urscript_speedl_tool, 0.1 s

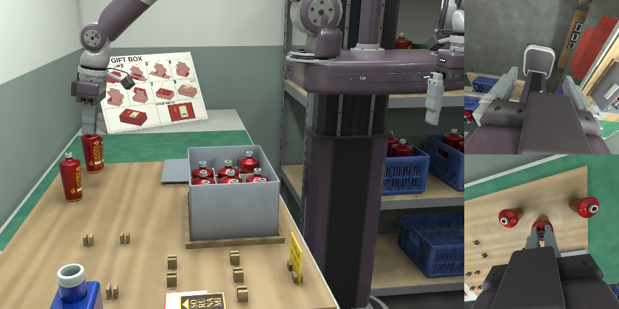R -356 292 1042, -17 98 -1, -6 0 100, 14. L 433 206 811, 0 100 0, -99 0 -12, 94. Base. Camera 1277, 0 33 94, 100 0 0

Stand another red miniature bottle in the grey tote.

speedl(in_tool([-0.126, -0.059, -0.182, 0.02, 0.03, -0.12]), a=5) # right
rq_move(255) # right
speedl(in_tool([0.000, 0.000, 0.000, 0.00, 0.00, 0.00]), a=5) # left
rq_move(0) # left
set_base([0.000, 0.000, 0.00])
